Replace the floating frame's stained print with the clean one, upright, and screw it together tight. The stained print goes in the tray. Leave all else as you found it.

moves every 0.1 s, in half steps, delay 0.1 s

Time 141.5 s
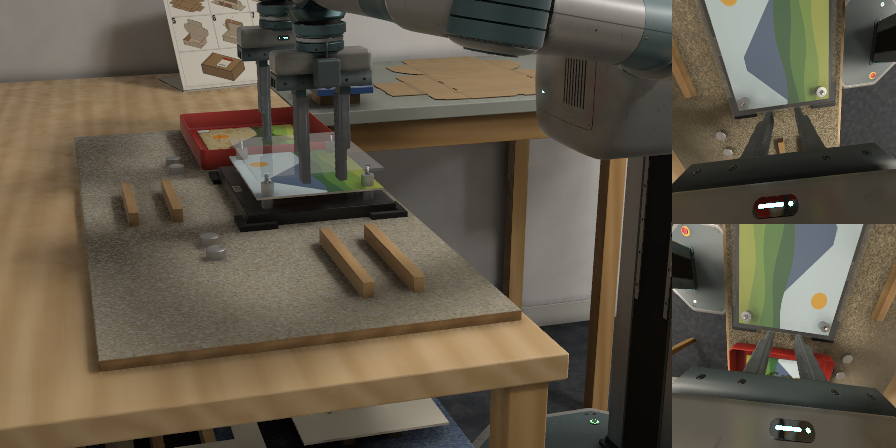C518 R476595656499600502403500474039e486519739 L493595592501600498597500526039e542528524

hold
hold
R506502491 L500504510
R506508491 L500510510
hold
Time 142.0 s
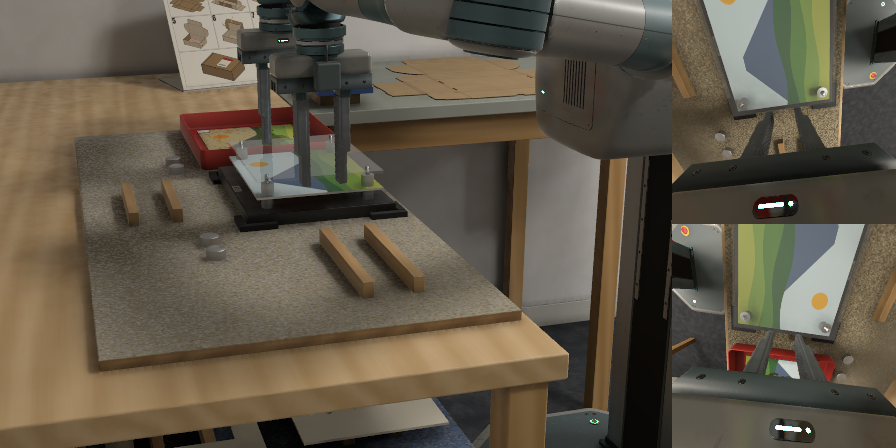C518 R476596656499600502403500474039e486519739 L493595592501600498597500526039e542528524

L500504510504500502500
R503500500e501500504 L503500500
R501500509 L505500494
R501500512 L506500491
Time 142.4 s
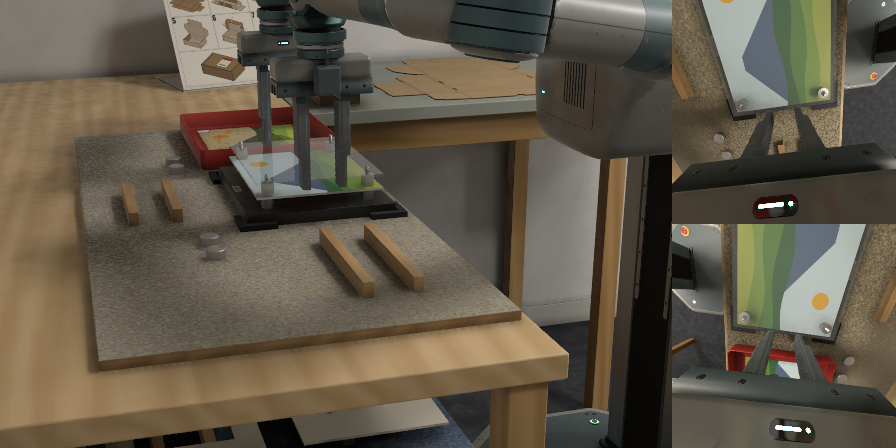C518 R476596656500600501403500474039e486520739 L493596592500600499597500526039e542529524

hold
hold
hold
R501498502
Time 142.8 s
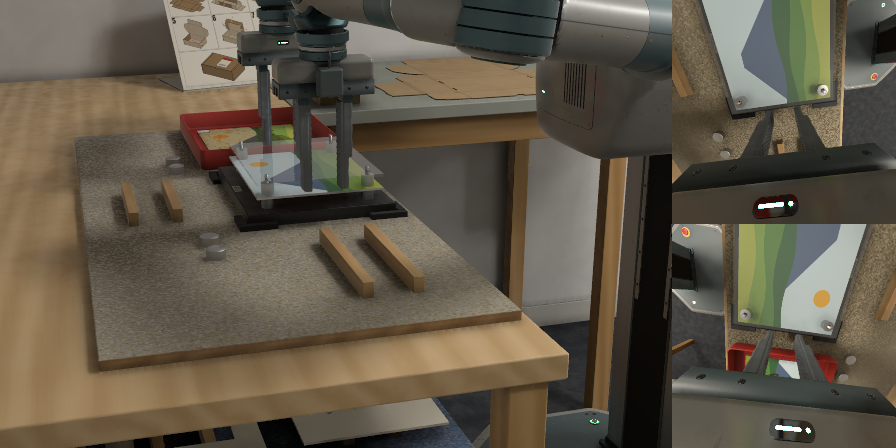C518 R476597657500600500403500474039e486519741 L494597591500600500597500526039e544530522

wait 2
R501478502 L503476500
R498458501500498500500 L499458498500498500500
R483452500500490500500 L486452490500488500500
R463462499500478500500 L468464479500476500500e497478510
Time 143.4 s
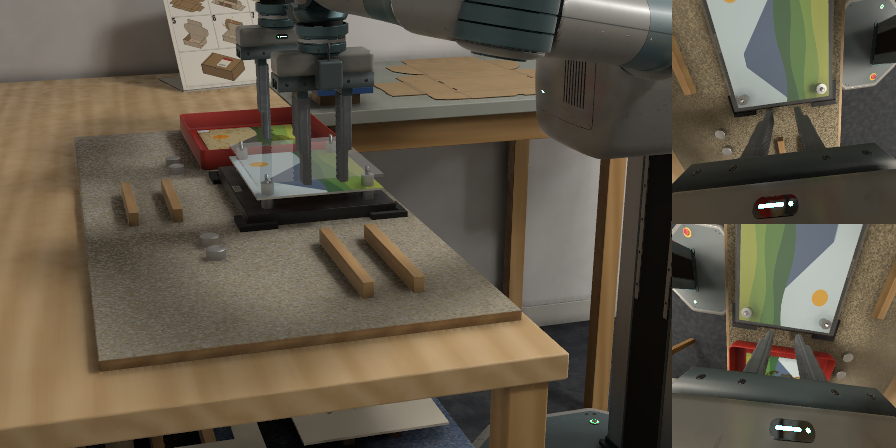C518 R476593657500600500404500473039e487518741 L493593590500600500596500526039e544528522

R428480499500458500500 L441480461500458500500
R401492499500442500500 L418490446500444500500
R383496497500432500500e486526470 L401496436500432500500
R376498497501428502500e486524459 L396498432498428501500
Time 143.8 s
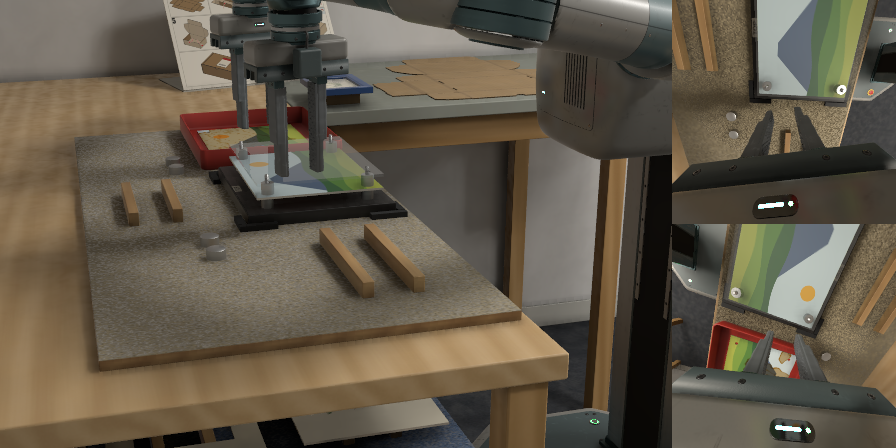C518 R464590657501600500413500451039e486519740 L483589584501600500587499548039e543526524

R374498498500426503500e485524454 L394498430498426501500
R377502499500426503500 L397502431498426501500
R388524498500434503500 L407524438500434503500
R406548498500444503500 L421548448498444504500
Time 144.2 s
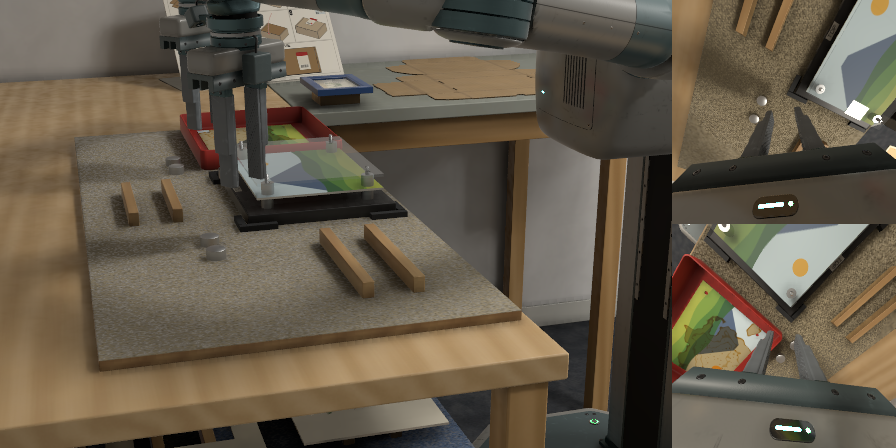C518 R443590657501600500439500420039e484523734 L466590574501600501561499580039e539526528

R437562498500462503500 L449562465497462502500
R466560500 L472560481
R488542501 L491542494
L499522498500498503500
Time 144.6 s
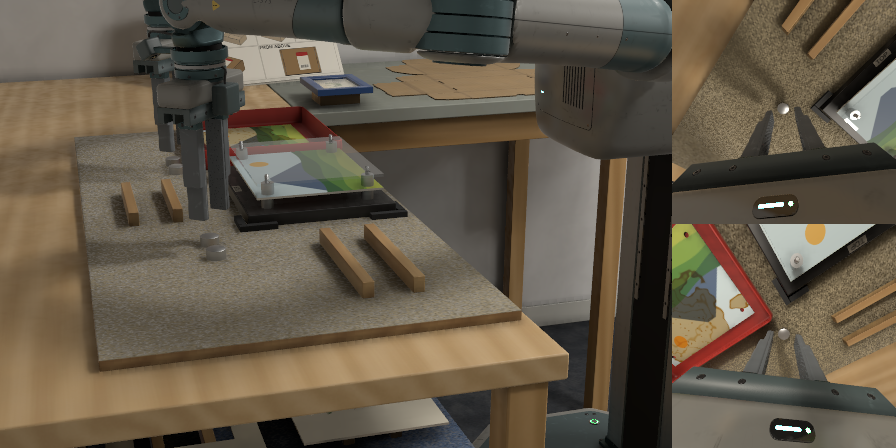C518 R433599657501600500457500410039e481530728 L457599568501600500543500590039e534531532

R503506500
L503502500
hold
hold
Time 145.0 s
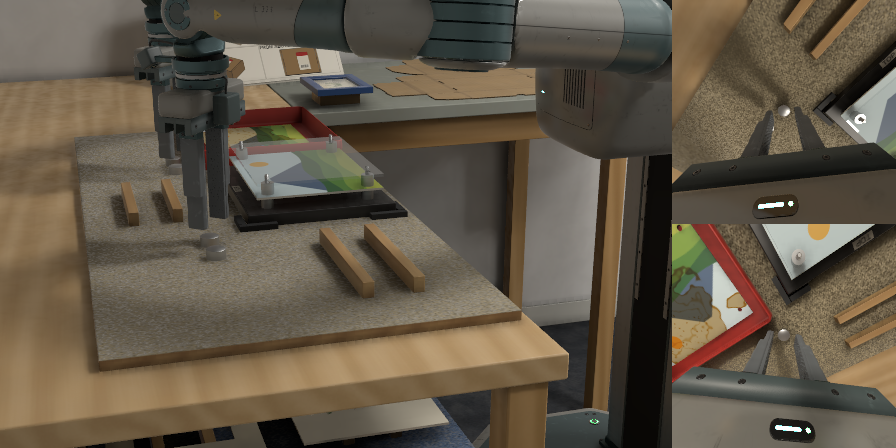C518 R433601657500600500457500409039e481531728 L457601568500600500542500591039e534533532

hold
R501514502 L503512500e496502505
R501528502 L503528500
R503538500 L501538502
R503536500 L501536502
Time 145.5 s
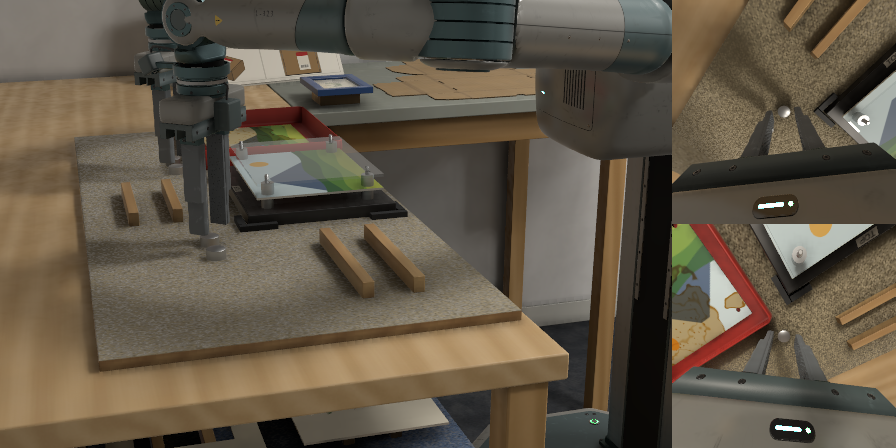C518 R433604657500600500457500410039e481533728 L457604568500600500542500591039e534533531

R503526500 L501524502
hold
hold
R503498500500500500478 L503500500500500500478
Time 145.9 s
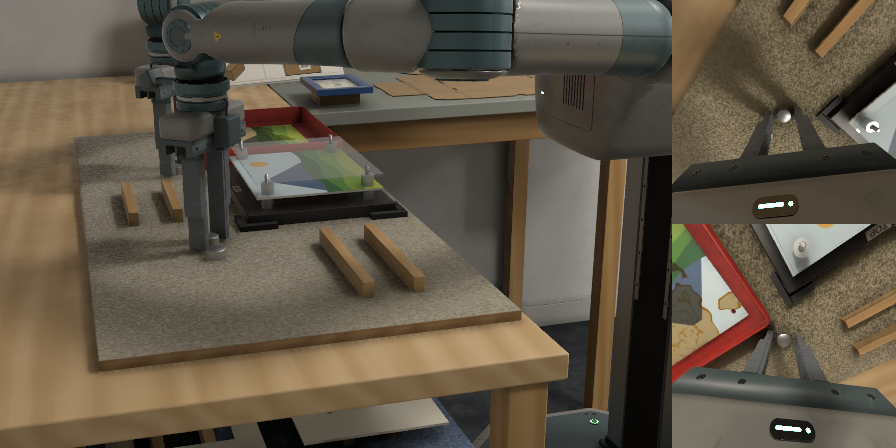C518 R433608657500600500457500410039e481535728 L457608568500600500542500591039e534536531

hold
hold
hold
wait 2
R501470502 L501472502
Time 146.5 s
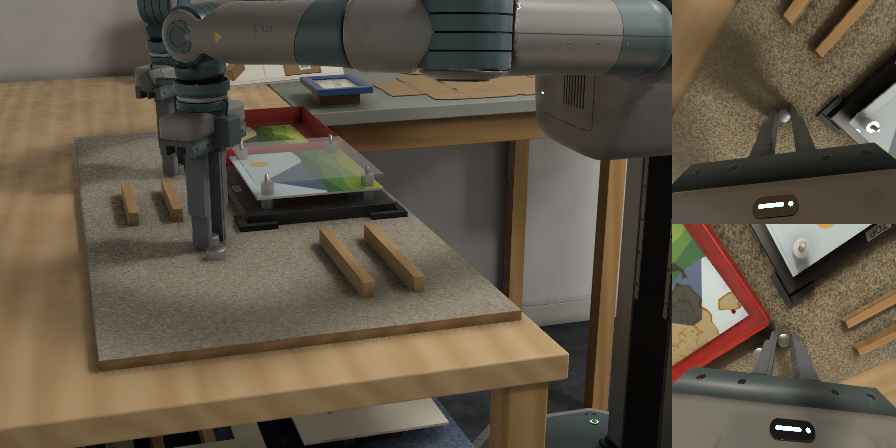C518 R433608657500600500457500410024e481535728 L457608568500600500542500591024e534536531

R501444502 L501444502
R503424500 L501422502
R508420501500496500500e505458489 L505414504500494500500
R524414500500482500500 L513414515500466500500
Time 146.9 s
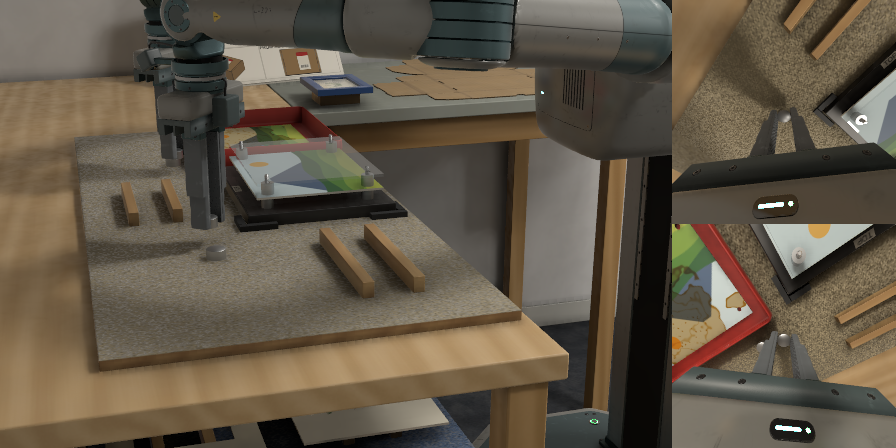C518 R433600657500600500457500410024e481532728 L457600568500600500542500591024e534533532

R545410498500464500500 L520414528500432500500e502446513
R577426497500440500500 L527430542500402500500
R604450498500418500500 L532450549500386500500
R621476498502404499500 L534474552500378500500
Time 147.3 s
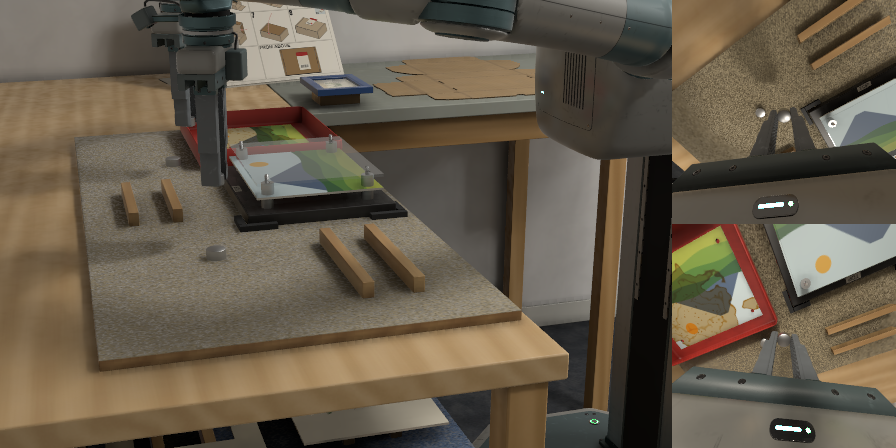C518 R441587656499600500479499402024e483524730 L460587572500600500506500600024e535525533

R628490498502398499500 L535488553502374499500e500474510
R631498495500394497500 L532494553502372499500e500476510
R634498496500394497500 L535498553502372499500e498472514
R634500496500394497500 L535498553500372500500
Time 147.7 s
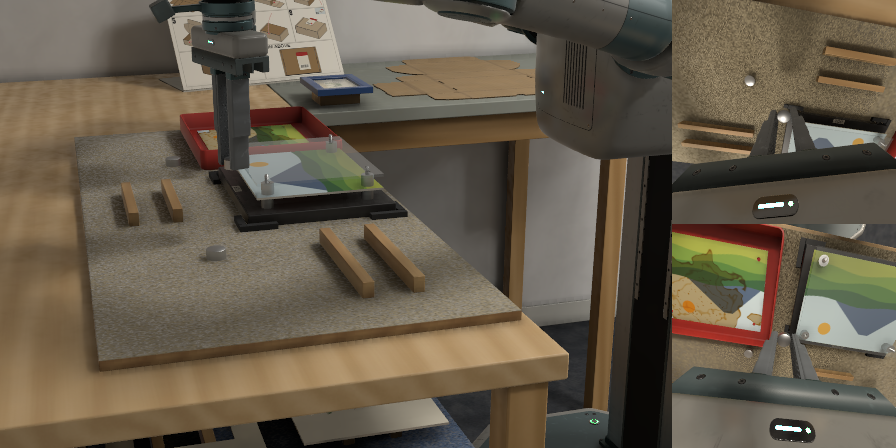C518 R461585655499600500535500406024e484523737 L465585581500600500440500580024e536520534

R634500496500394497500e501502504 L535498553500372500500
R633500497500394497500e499502498 L534498552500372500500
R627498496500398497500e498500494 L533498550500376500500
R610498496499412498500 L530498542501392502500
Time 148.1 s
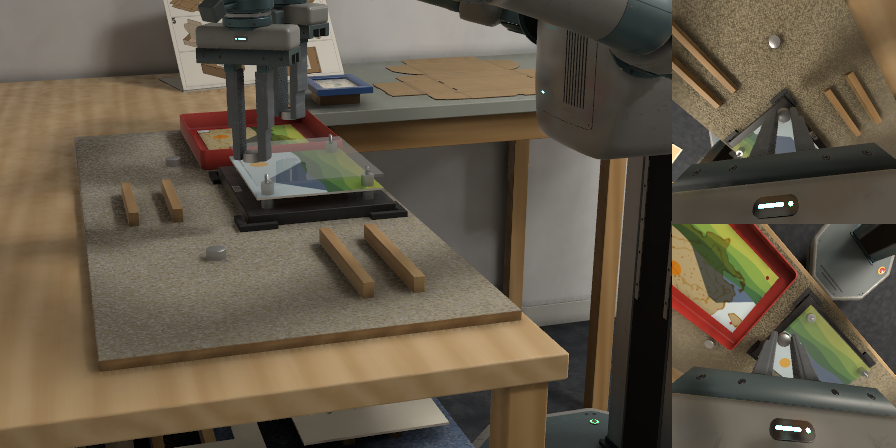C518 R482585654499600500582501442024e485523739 L470585589500600499402500520024e537515536

R588500497499430498500 L524498534501416502500
R555500498500456500500 L515498521501448502500
R529500499502478499500 L508498511502474499500
hold
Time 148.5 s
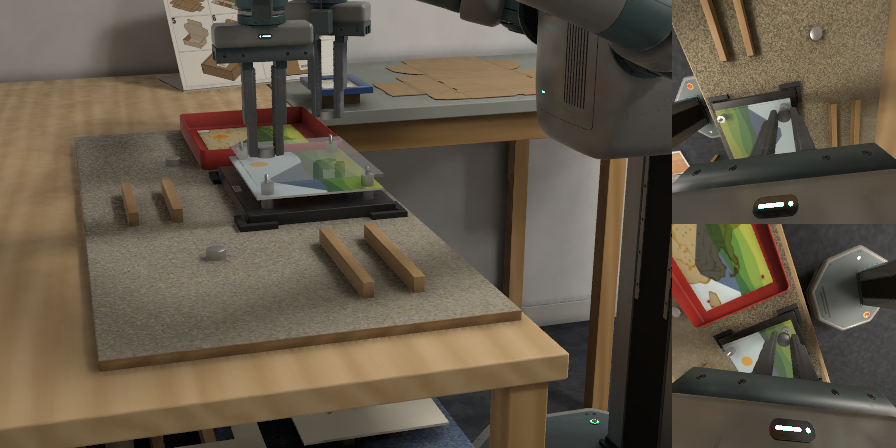C518 R495585653499600500597501476024e484523737 L474585594500600500403500475024e537511537

hold
hold
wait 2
R503514500 L503514500
R503530500 L503530500
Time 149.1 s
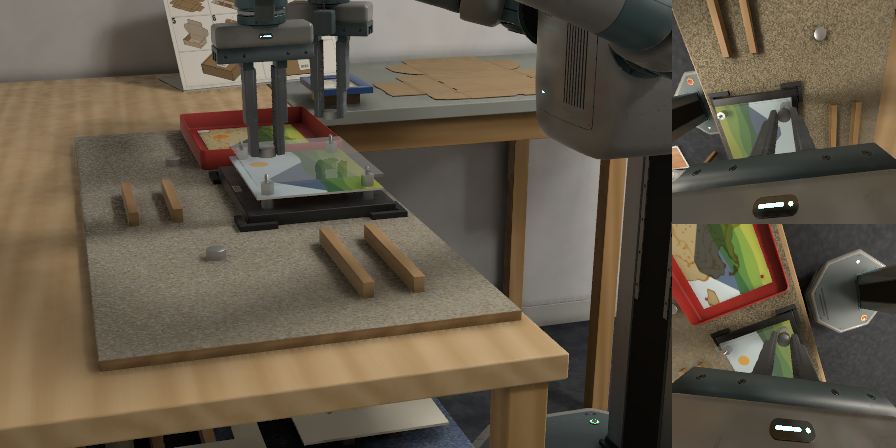C518 R496585653500600500597500478024e484523737 L474585595500600500404500473024e537511537

R503538500 L503538500
R502534499 L501534502
R502526499 L501526502
R503520500 L503518500
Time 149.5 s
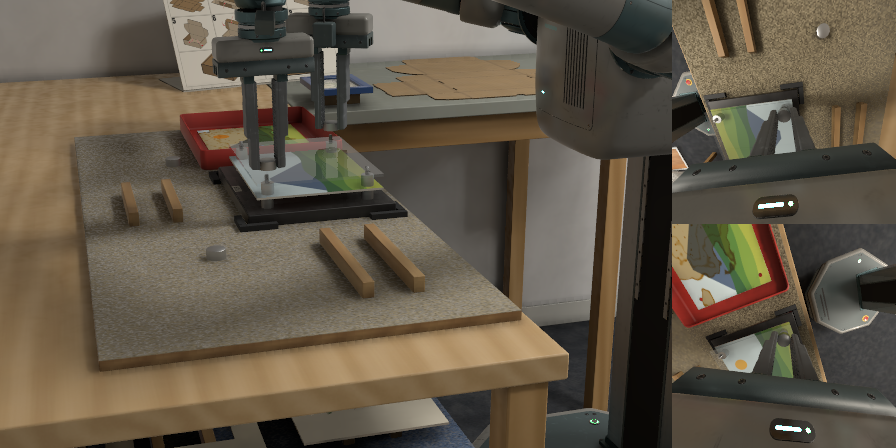C518 R496590653500600500597500478024e484526737 L474591595501600500404501473024e536514537

L503510500
hold
L506502501500500500500
hold
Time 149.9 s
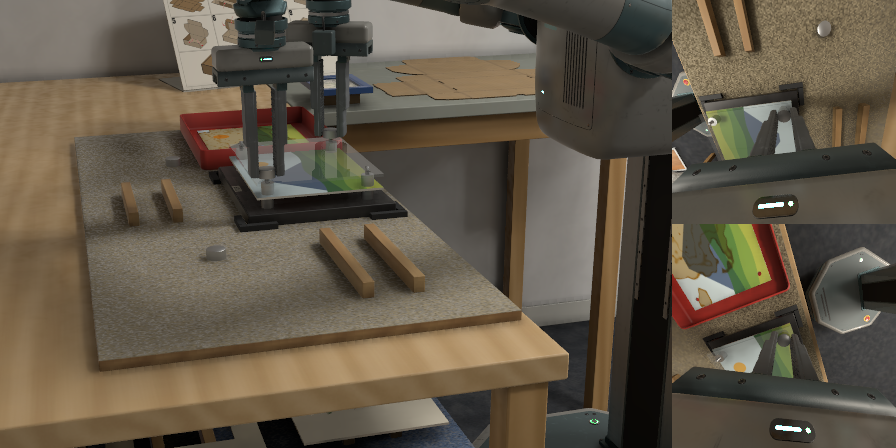C518 R495593653500600500597500477024e483528737 L474593595500600500404500473024e536515537

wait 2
R503502500500546500500e501492502 L504502502500546500500e495506503
R504502499500592500500 L504502502500592500500
R504502499500630500500 L504502502500630500500
R504502499500644500500e504480499 L504502502500644500500
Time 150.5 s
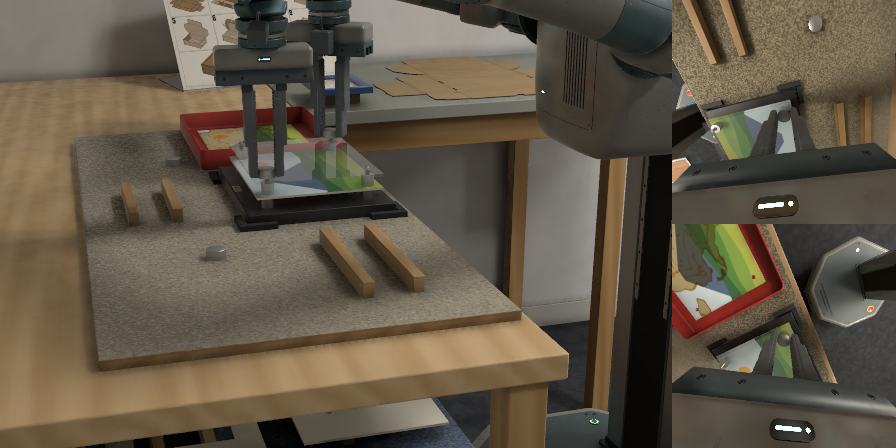C518 R495593653500600500591500459024e483527737 L474593595500600500400500492024e536515536

R504502499500648500500 L506502501500648500500
R503502500500650500500e506474501 L504502502500650500500e493528497
R503502500500650500500 L504502502500650500500
R503502500500650500500 L504502502499650498500
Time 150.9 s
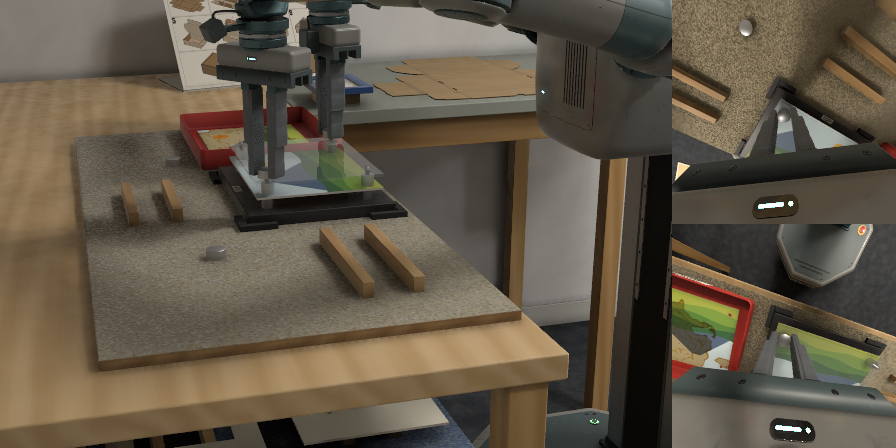C518 R496593653500600500533500406024e484523737 L474593595499600500426500567024e535520535

R503502500500650500500e507472500 L504502502499650498500e492526499
R503502500500650500500 L504502502500650497500
R503502500500650500500 L504502502500650497500
R503502500500648500500e509470496 L504502502499650498500e494524499
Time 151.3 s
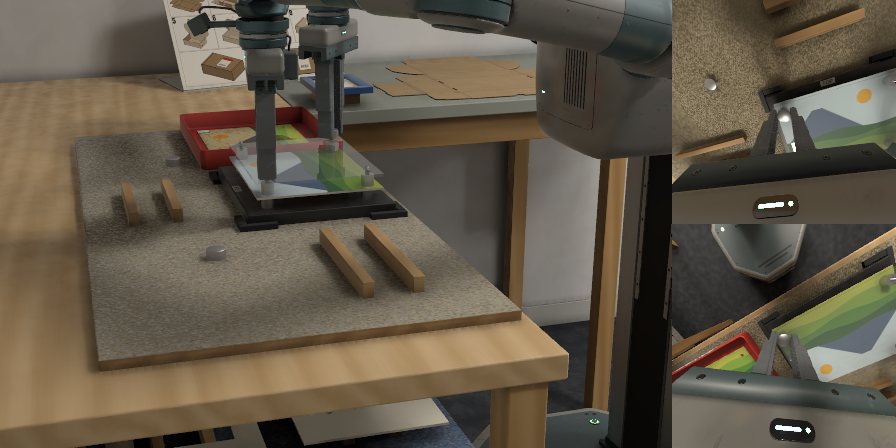C518 R496593653500600500452500412024e486518737 L474593595499600500500500600024e534523534

R504502502500648500500 L504502502500650500500
R504502502500650500500 L504502502500650500500
R504502502500650500500e510470493 L504502502500650500500e496520501
R504502502500650500500 L504502502500650500500
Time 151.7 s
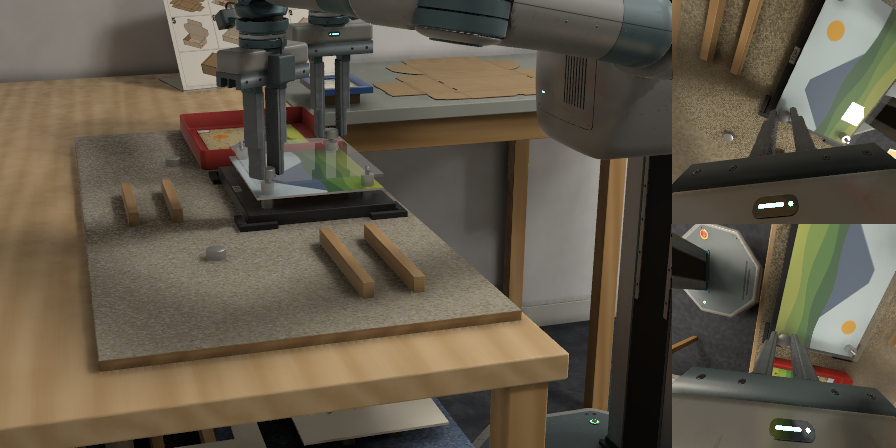C518 R495593653500600500403500476024e487513737 L474593594500600500574500567024e534527534

R504502502500650500500 L504502502500650500500
R506502501500650500500e512466489 L504502502499650498500e494520502
R506502501500650500500 L504502502499650498500
R506502501502650499500e515460487 L504502502499650498500
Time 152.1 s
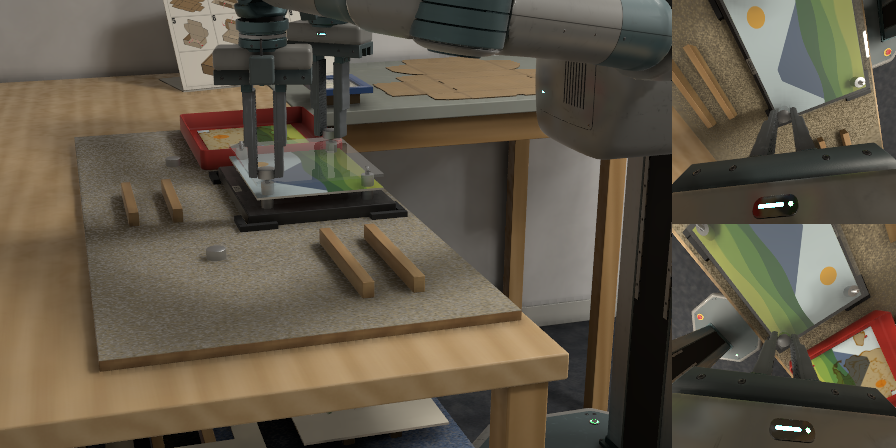C518 R495593653500600500417500556024e489507736 L474593594499600500600501490024e533530534

R506502501502650499500 L504502502502650499500
R506502501502650499500 L504502502502650499500e497518500
R506502501500650500500 L504502502502650499500
R506502501500650500500e518460485 L504502502500650500500
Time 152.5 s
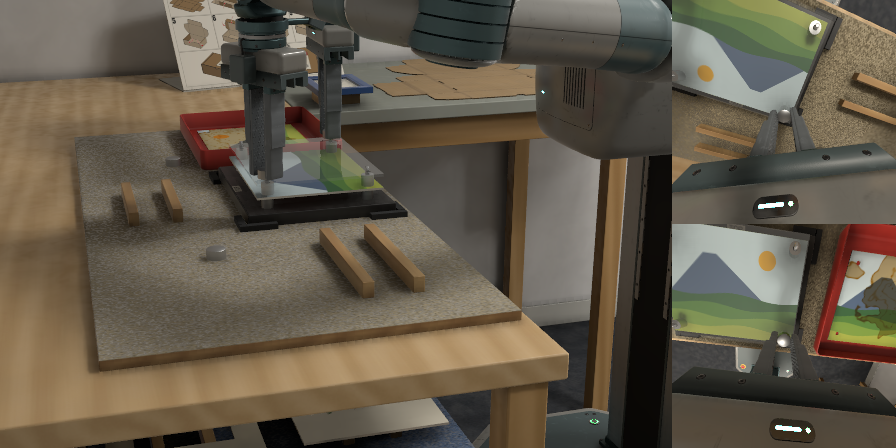C518 R495593653500600500487500599024e492500734 L474593594500600500560500420024e533532533

R506502501500648500500 L504502502500650500500
R506502501499642498500 L504502502499642498500e495514503
R506502501499602498500 L506502501499604498500
R506502501499558498500
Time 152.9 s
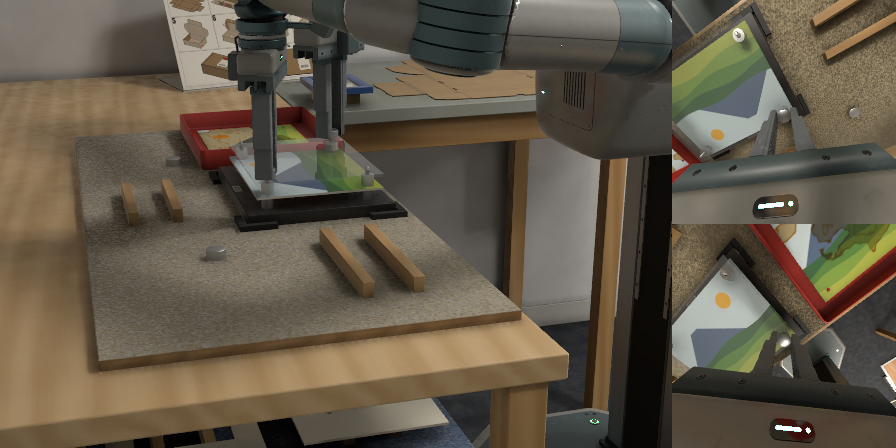C518 R495593653499600500564501577024e496493732 L474593595499600500481500402024e533534533

hold
R504502499502508499500
hold
hold
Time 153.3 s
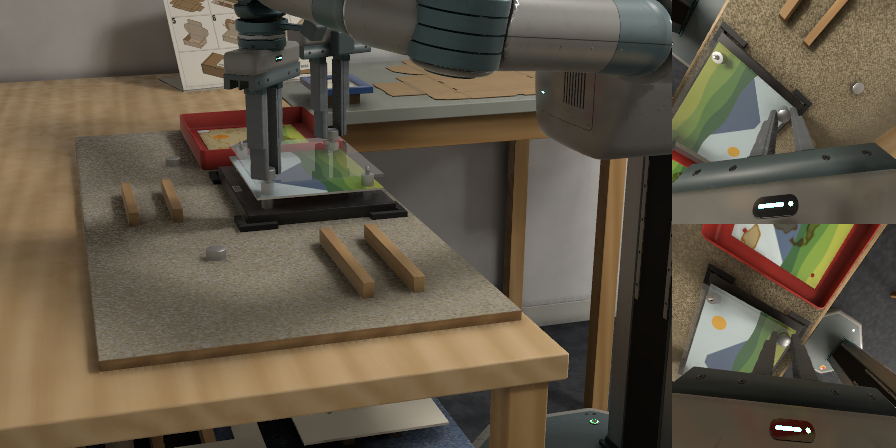C518 R495593653500600500581501559024e497491731 L474593595500600500458500409024e533535533

hold
R503498500500500500500 L503498500500500500500
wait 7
R503498500500500500510 L503498500500500500510
R503498500500500500508 L503498500500500500508
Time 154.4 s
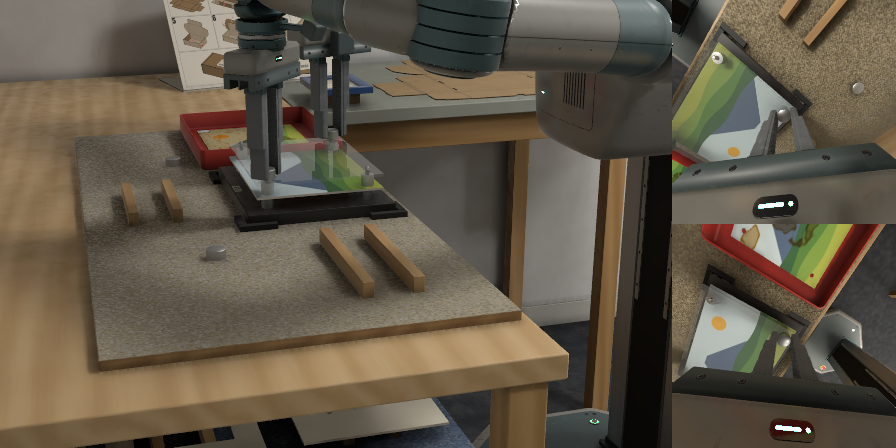C518 R495593653500600500581500558024e497491731 L474593595500600500457500409024e533535533

hold
hold
R500500500500490500500 L501498502500490500500
R503500500500450500500 L503500500500450500500
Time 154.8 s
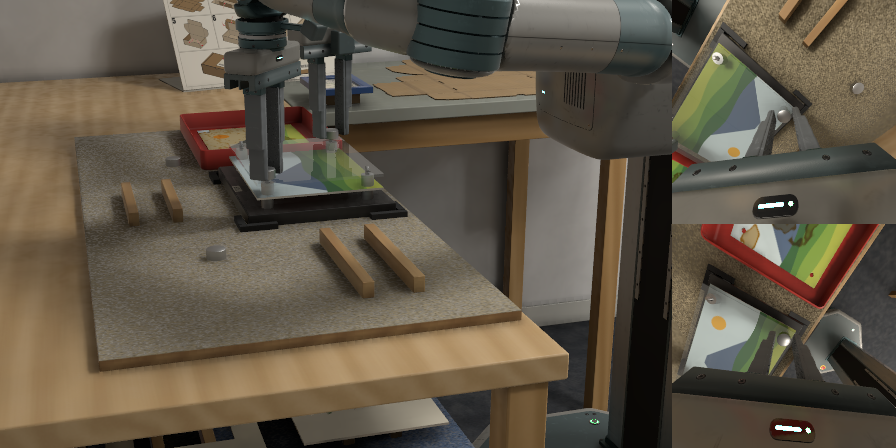C518 R496593653500600500581500558032e497491731 L474593594500600500458500409032e533535533

R503500500500404500500 L504500502500406500500
R504500502500372500500 L504500502500374500500e500492503
R503500500500358500500 L504500502500358500500
R503500500500354500500e476546512 L503498500500354500500
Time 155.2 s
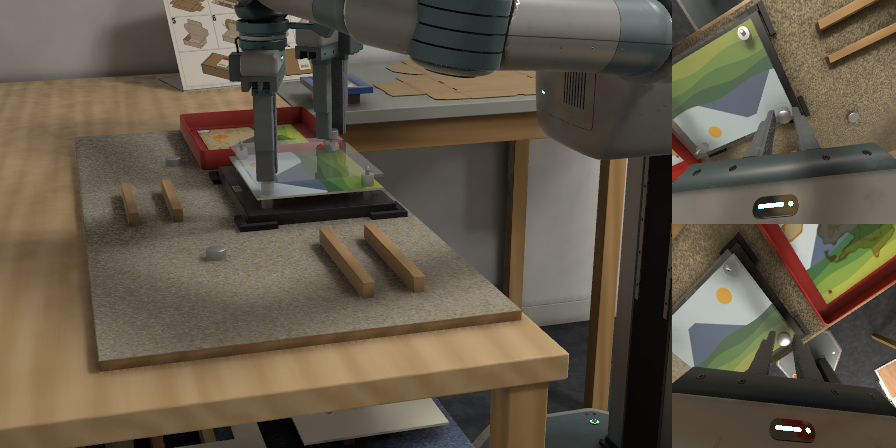C518 R496593653500600500542500591032e495496732 L474593595500600500507500400032e533534533

R503500500500352500500 L503498500500352500500
R501498502500352500500 L502496499500352500500e500488503
R501498502500352500500 L501498502500352500500
R501498502500352500500e483540507 L501498502500352500500e500484507
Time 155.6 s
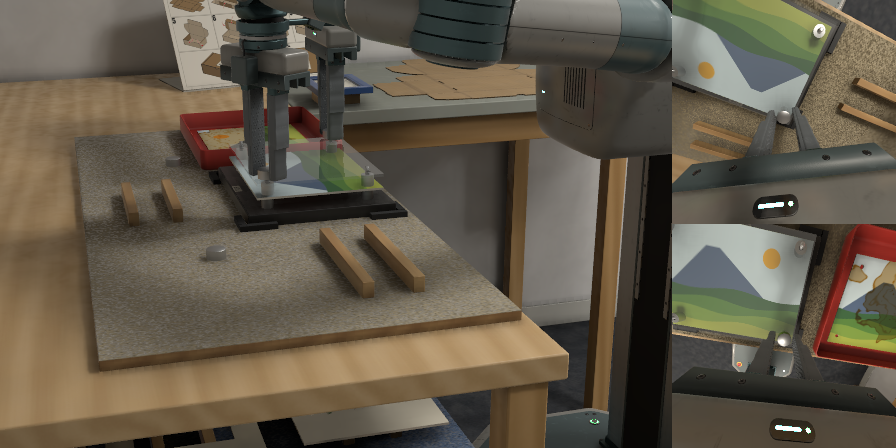C518 R496593653500600500461500592032e491503735 L474593595500600500578500438032e533532533

R503498500500352500500 L501498502500352500500
R503500500500352500500 L503498500500352500500
R503498500500352500500e486538505 L503496500500352500500e501484504
R501498502500352500500 L503498500500352500500
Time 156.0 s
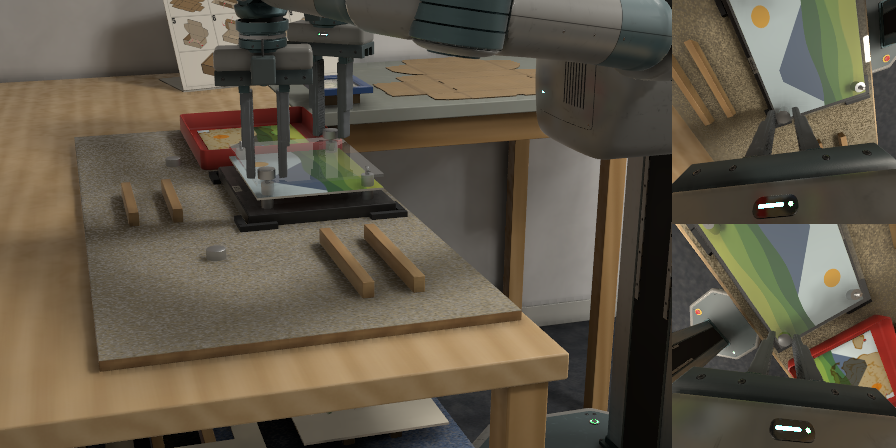C518 R496593653500600500406500533032e489509736 L474593595500600500599500516032e533529534

R500498500500352500500 L500498500500352500500
R503498500500352500500e488536501 L502498499500352500500e499482506
R502498499500352500500 L503498500500352500500
R502498499500352500500e490530500 L503496500500352500500
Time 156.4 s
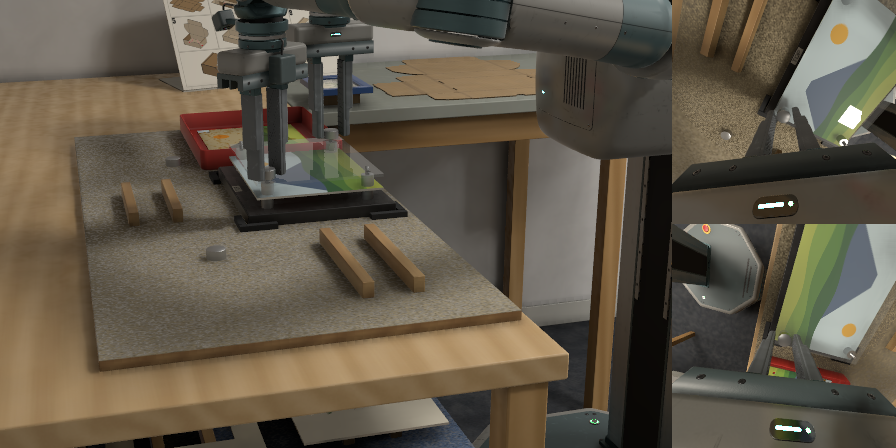C518 R496593653500600500412500452032e487515737 L474593595500600500554500584032e534527534

R503500500500352500500 L503498500500352500500
R501498502500352500500 L500496500500352500500e500480507
R501498502500352500500 L501498502500352500500
R501498502500352500500e493528497 L503498500500352500500
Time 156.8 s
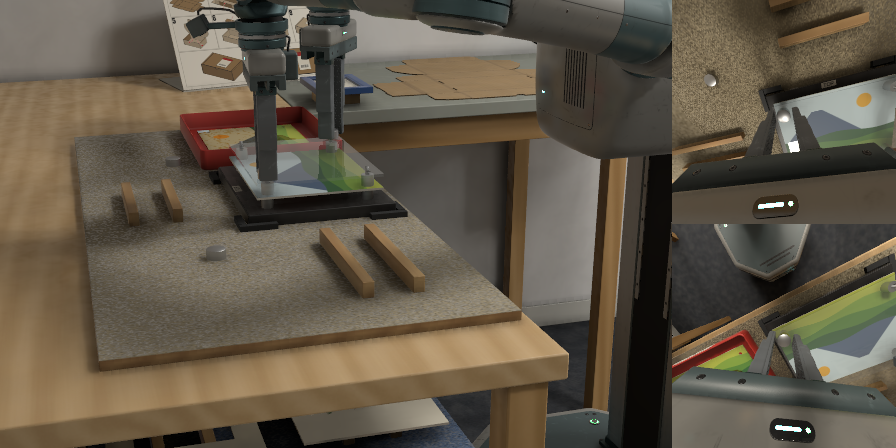C518 R496593653500600500477500403032e485520737 L474593595500600500474500597032e534523535

R503498500500352500500 L503498500500352500500
R503498500500352500500 L502496499501350502500e503476508
R502498499500362500500 L502498499500362500500
R501500502501402502500 L502496499500402500500
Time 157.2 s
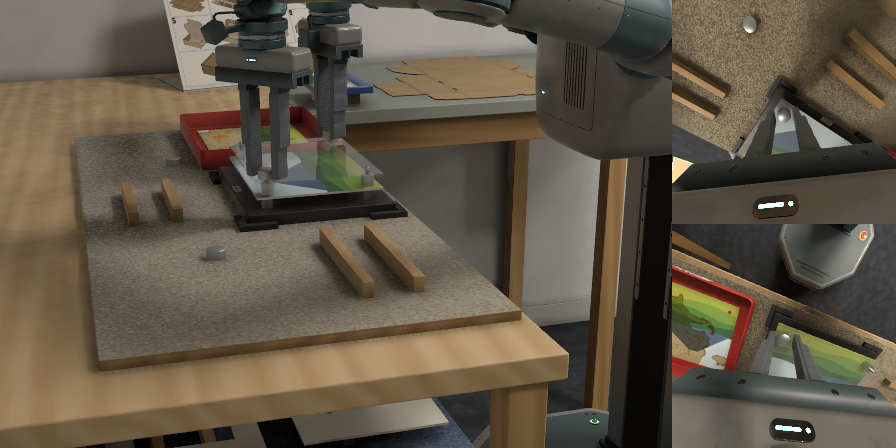C518 R496593653500600500556500417032e484524737 L474593595500600500411500545032e535520535

L503498500500448500500
hold
R503498500500494500485 L503498500500494500485
hold
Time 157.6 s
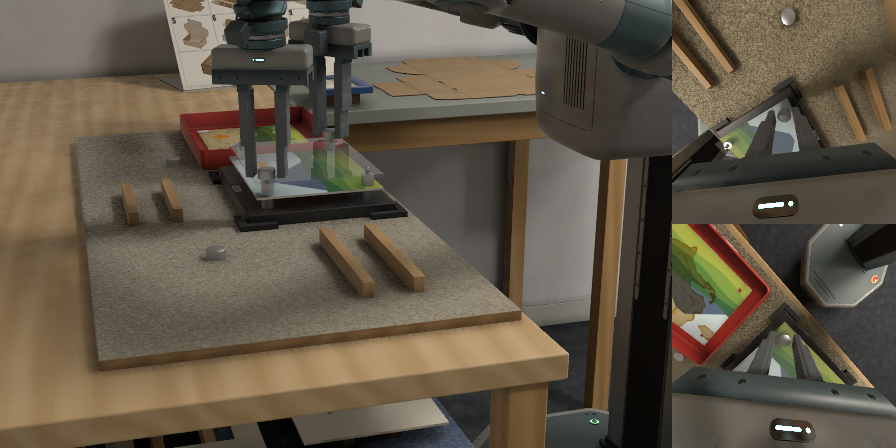C518 R496593653500600500580500440032e484527737 L474593595500600500401500515032e535517536

hold
hold
R502498499500512500500e500494497 L503498500500512500500
R502498499500552500500 L503498500500552500500
R502498499500596500500 L503498500500596500504
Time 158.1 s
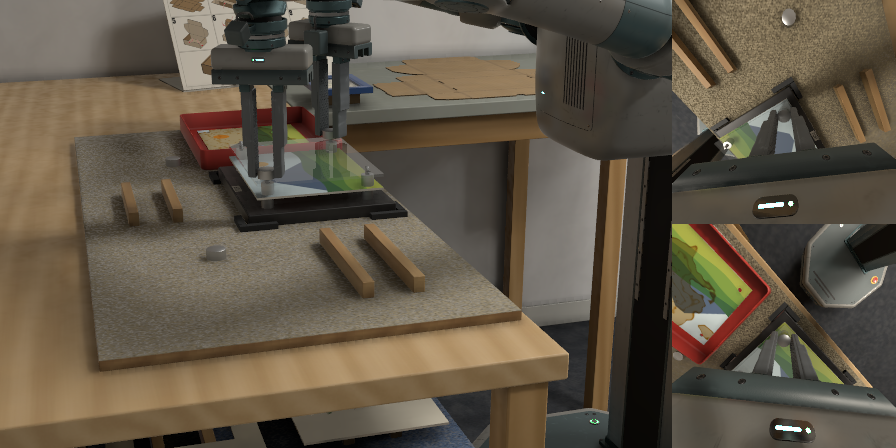C518 R496593653500600500579500439024e484527737 L474593595500600500401500515024e535517536

R502498499500628500500e506478501 L503498500500628500500e493522497
R503498500500642500500 L503498500500642500500
R503498500500646500500 L503498500500646500500
R501498502500648500500e507472500 L503498500500648500500e493526497
